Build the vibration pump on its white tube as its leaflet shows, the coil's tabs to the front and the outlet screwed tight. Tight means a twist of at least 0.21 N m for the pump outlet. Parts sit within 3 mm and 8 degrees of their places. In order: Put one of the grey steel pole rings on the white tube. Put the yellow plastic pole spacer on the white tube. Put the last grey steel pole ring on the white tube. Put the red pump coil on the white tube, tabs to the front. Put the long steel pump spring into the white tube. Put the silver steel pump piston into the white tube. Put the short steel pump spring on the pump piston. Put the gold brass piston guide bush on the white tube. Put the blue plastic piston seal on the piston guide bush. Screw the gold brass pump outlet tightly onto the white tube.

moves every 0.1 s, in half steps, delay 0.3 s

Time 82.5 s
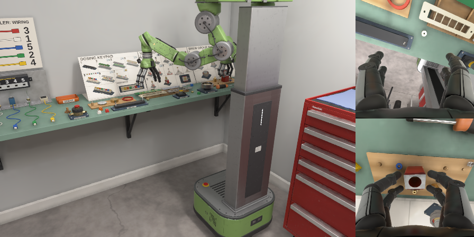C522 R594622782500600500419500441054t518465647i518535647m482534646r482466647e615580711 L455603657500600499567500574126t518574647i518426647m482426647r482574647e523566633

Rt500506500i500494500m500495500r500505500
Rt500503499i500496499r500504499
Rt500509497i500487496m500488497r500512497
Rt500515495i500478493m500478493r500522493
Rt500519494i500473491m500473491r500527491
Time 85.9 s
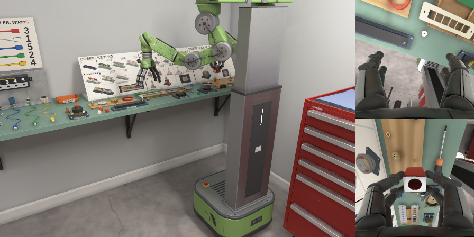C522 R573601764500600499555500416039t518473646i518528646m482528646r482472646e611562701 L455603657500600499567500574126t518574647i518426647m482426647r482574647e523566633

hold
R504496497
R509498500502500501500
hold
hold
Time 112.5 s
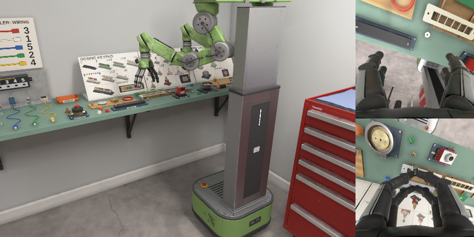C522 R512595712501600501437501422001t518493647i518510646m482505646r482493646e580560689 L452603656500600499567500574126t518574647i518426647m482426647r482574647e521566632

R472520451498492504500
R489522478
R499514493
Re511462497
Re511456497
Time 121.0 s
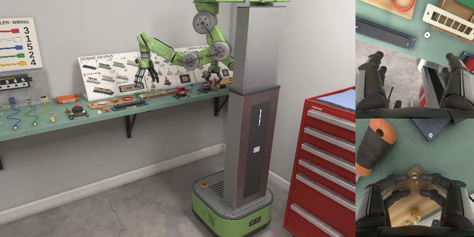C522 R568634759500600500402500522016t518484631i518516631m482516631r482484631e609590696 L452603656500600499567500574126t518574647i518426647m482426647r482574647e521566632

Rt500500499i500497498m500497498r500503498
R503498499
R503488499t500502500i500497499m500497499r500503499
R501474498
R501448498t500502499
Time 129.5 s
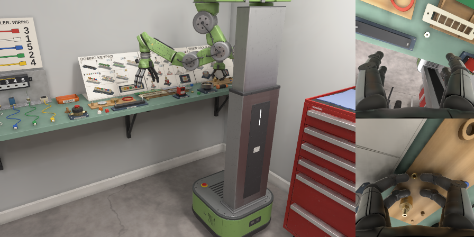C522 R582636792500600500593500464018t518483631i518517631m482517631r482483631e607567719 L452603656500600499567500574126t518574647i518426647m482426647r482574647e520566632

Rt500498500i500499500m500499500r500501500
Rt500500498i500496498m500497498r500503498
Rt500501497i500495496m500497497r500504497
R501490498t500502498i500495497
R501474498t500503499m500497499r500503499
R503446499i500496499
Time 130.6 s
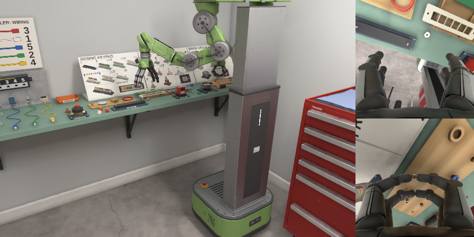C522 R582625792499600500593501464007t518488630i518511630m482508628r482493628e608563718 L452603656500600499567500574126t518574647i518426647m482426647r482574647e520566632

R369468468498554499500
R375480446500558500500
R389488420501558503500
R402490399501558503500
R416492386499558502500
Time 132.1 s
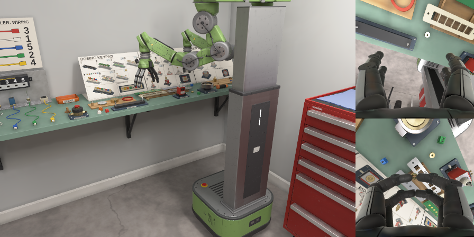C522 R515604726500600501484501401007t518488630i518511631m482507628r482493629e582565695 L452603656500600499567500574126t518574647i518426647m482426647r482574647e520566632

R467514421497530501500
R482520454497518501500
R494524481499508502500
R500514496
R503504499
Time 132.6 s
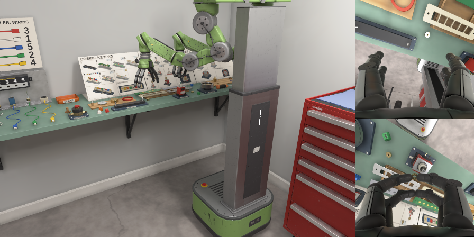C522 R501607695500600501447501416007t518488630i518511631m482507628r482493629e574566683 L452603656500600499567500574126t518574647i518426647m482426647r482574647e520566632

hold
hold
R503504499
R503508499
R503510499
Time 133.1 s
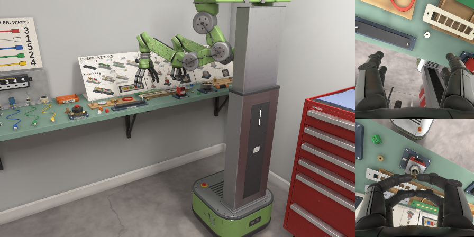C522 R501610694500600500445500417007t518488630i518511631m482507628r482493629e575568683 L452603656500600499567500574126t518574647i518426647m482426647r482574647e520566632

R503512499
R503514499
R503512499t500503499i500495498
Rt500501500i500498500m500499500r500501500
R503502499t500499500i500501500m500501500r500499500
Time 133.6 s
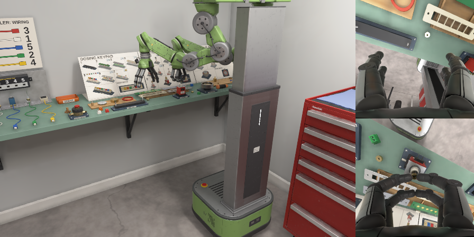C522 R501612694500600500445500417007t518488630i518511631m482507628r482493629e575570683 L452603656500600499567500574126t518574647i518426647m482426647r482574647e520566632

Rt500498500i500502500m500502500r500498500
Rt500497500i500503500m500503500r500497500
Rt500497500i500504500m500506501r500493501
Rm500506501
Rm500505501r500495501
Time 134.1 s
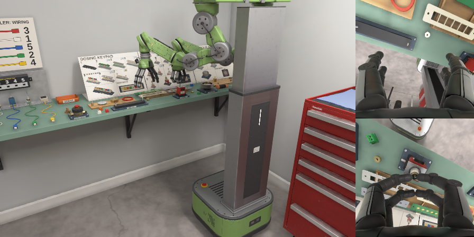C522 R501614694500600500445500417009t518487631i518512631m482509629r482492629e575571683 L452603656500600499567500574126t518574647i518426647m482426647r482574647e520566632

Rr500497501
Rm500501501
hold
hold
R505478503
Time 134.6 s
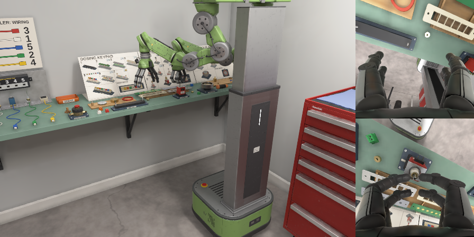C522 R501614694500600500445500417015t518484631i518516631m482515630r482485631e575571683 L452603656500600499567500574126t518574647i518426647m482426647r482574647e520566632

R512462511t500498500i500502500m500503500r500497500
R532468547500502500500t500496500i500504500m500504500r500496500
R556482585
R573492610
R579498620
R579500620
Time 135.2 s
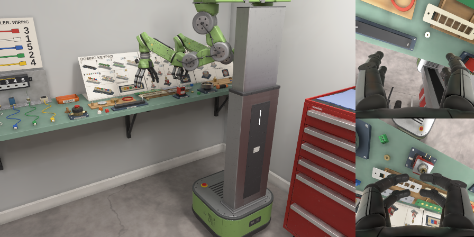C522 R505609701499600500444500417020t518482631i518518631m482518631r482482631e577568685 L452603656500600500567500574126t518574647i518426647m482426647r482574647e520566632

R579500620
R579500620
R580500621501502498500
R585500621
R589502618
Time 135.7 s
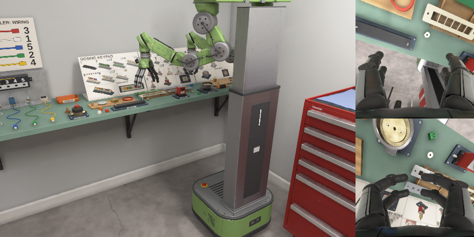C522 R527608737499600500444499417023t518481631i518520631m482519631r482481631e590568697 L452603656500600500567500574126t518574647i518426647m482426647r482574647e520566632

R591504613e524488545
R599508608e526490544
R606510598503502499500e533496540
R615516587e536502535
R625520567e543508521
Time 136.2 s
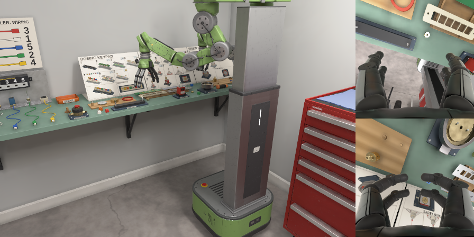C522 R551609768499600499444499417023t518481631i518520631m482519631r482481631e597566709 L452603656500600500567500574126t518574647i518426647m482426647r482574647e520566632

R633528544e550514504
R635534523e554520488
R629538508e549522481
R606546502e539522482
R577550501
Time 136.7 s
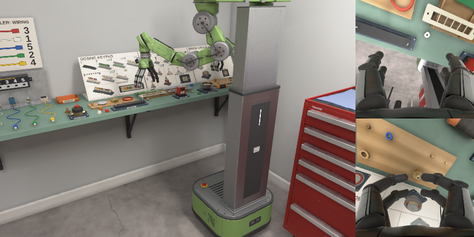C522 R581615784499600500443499418023t518481631i518520631m482519631r482481631e607567714 L452603656500600499567500574126t518574647i518426647m482426647r482574647e521566632

R543544500501502498500
R518532501
R505516498
hold
hold
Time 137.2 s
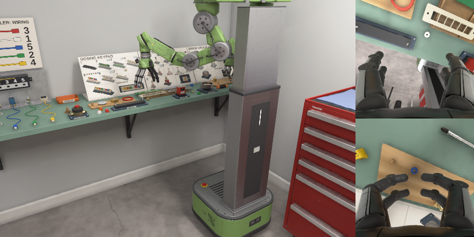C522 R602627785499600500442500418023t518481631i518520631m482519631r482481631e616573710 L452603656500600499567500574126t518574647i518426647m482426647r482574647e520566632

hold
hold
hold
R498500499
hold
hold
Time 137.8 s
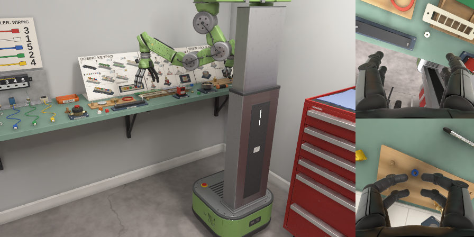C522 R602628785500600501442500418023t518481631i518520631m482519631r482481631e616574709 L452603656500600499567500574126t518574647i518426647m482426647r482574647e520566632

hold
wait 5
R501510498
R501522498
R501524498
R500520500t500504500i500497500m500497500r500503500
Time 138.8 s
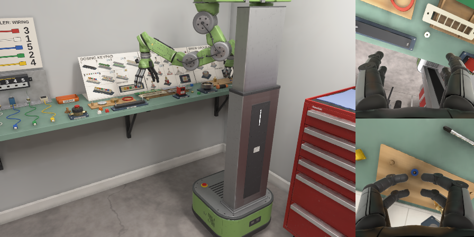C522 R602628785500600500442500418023t518481631i518520631m482519631r482481631e616574709 L452603656500600499567500574126t518574647i518426647m482426647r482574647e520566632

R501512498t500506500i500494500m500495500r500505500
Rm500495500r500505500
Rt500504500i500494500m500495500r500505500
R501498498m500496500r500504500
Rt500499499i500497498m500498499r500502499
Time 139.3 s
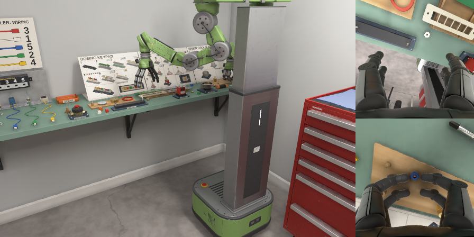C522 R602634785500600500442500418015t518485631i518516631m482516631r482484631e616576709 L452603656500600499567500574126t518574647i518426647m482426647r482574647e520566632

R501498498t500500498i500495497m500498498r500502498
R501488498i500496497
R501474498t500503499i500496499m500497499r500503499
R501444498t500504499
R496418498
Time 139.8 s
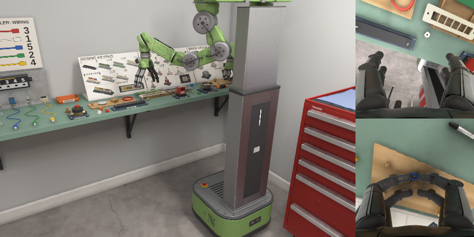C522 R602633785500600500442500418011t518485630i518513630m482512630r482488630e616576709 L452603656500600499567500574126t518574647i518426647m482426647r482574647e520566632

R469404499i500495498m500498500
R436408497r500501500
R397432497
R370458493
R360476477
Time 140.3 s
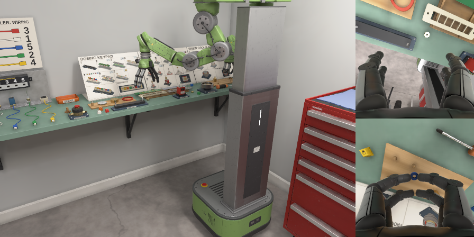C522 R599617785500600501442501418011t518486630i518513631m482509629r482491629e615570710 L452603656500600499567500574126t518574647i518426647m482426647r482574647e520566632

R363484456499498502500m500501500
R374488430t500502499i500496498r500499500
R386490412
R397494397
R405496390499498502500e471504457
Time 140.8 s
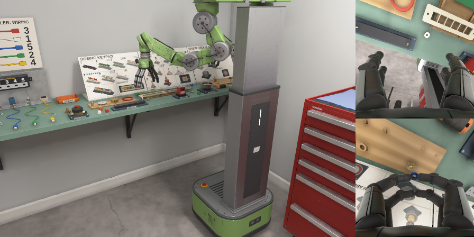C522 R566606780500600500443501418010t518486631i518513631m482508629r482492629e601563714 L452603656500600499567500574126t518574647i518426647m482426647r482574647e520566632

R411498386e474502456
R416500382t500503498
R420500378r500501500
R423498377i500495497
R424498375
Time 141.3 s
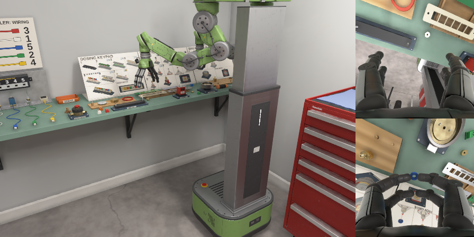C522 R538605753500600501444501417010t518486631i518513631m482509629r482491629e592565703 L452603656500600499567500574126t518574647i518426647m482426647r482574647e520566632

R426500376499498502500
R426500376
R429500382i500496498
R440506400
R454512421
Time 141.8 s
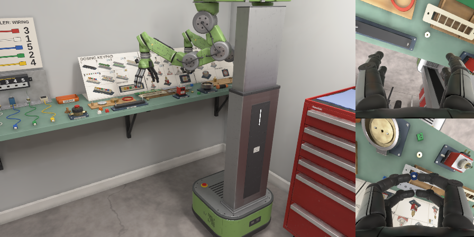C522 R516605719500600501444501417010t518486631i518513631m482509629r482492629e584567691 L452603656500600499567500574126t518574647i518426647m482426647r482574647e520566632

R472520451t500502499r500499500
R489524478
R499516493
Rt500503498e503484499
Ri500495498m500499500r500501500e502482501
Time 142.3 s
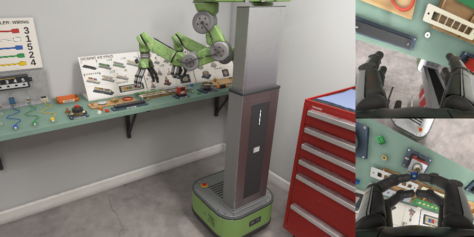C522 R501608695500600501444501417010t518486631i518513631m482509629r482492629e574568683 L452603656500600499567500574126t518574647i518426647m482426647r482574647e521566632

Rt500504498i500494498m500498500r500502500
Re499486502
Ri500494497m500499500e499488502
Rt500503499i500495497m500501500r500499500e499488502
R504498500
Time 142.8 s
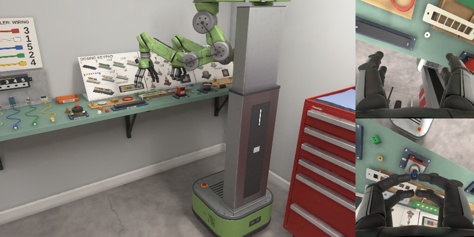C522 R501610694500600500444500417010t518486631i518513631m482508629r482492629e574569683 L452603656500600499567500574126t518574647i518426647m482426647r482574647e521566632

R506498501t500502499i500496498m500502501r500498501
Re500488500
Rt500502499i500497498
hold
Rm500501500
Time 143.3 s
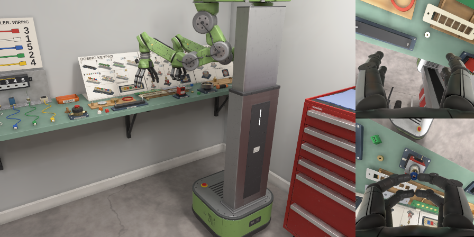C522 R501610694499600500444500417010t518486631i518512632m482508629r482491629e575569683 L452603656500600499567500574126t518574647i518426647m482426647r482574647e521566632

R501502498i500497499
R501506498r500499500
R501510498
R503512499
R503512499i500497498
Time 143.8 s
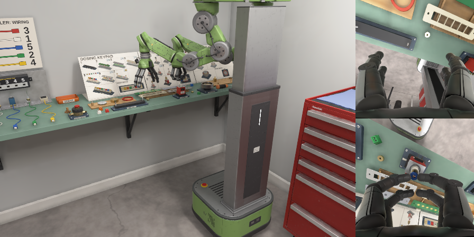C522 R501610694500600500444500417010t518486631i518512631m482510630r482491630e575569683 L452603656500600499567500574126t518574647i518426647m482426647r482574647e521566632

R503514499i500496498m500499500r500501500
R503510499t500501499i500498499
Rt500501500i500500501m500501500r500499500
Rt500499500i500501500
Rt500498500i500502500m500503500r500497500
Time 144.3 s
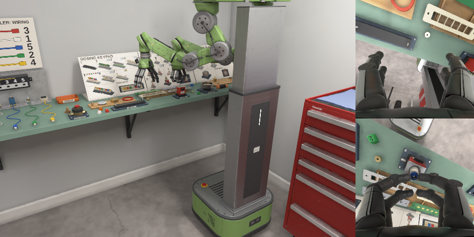C522 R501614694500600500444500417010t518486631i518512632m482510630r482490630e575570683 L452603656500600499567500574126t518574647i518426647m482426647r482574647e521566632

Rt500497500i500503500m500503500r500497500
Rt500496500i500504500m500504500r500496500
Ri500505500m500506501r500495501
Ri500503499
Rr500497500
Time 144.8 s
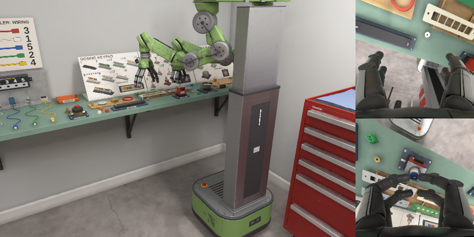C522 R501614694500600500444500417014t518484631i518514632m482512630r482488630e575571683 L452603656500600499567500574126t518574647i518426647m482426647r482574647e521566632

Rr500498500
Rt500501500
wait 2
R504478502500498500500
R509462512500492500500t500499499m500501500r500499500
R524468549500472500500
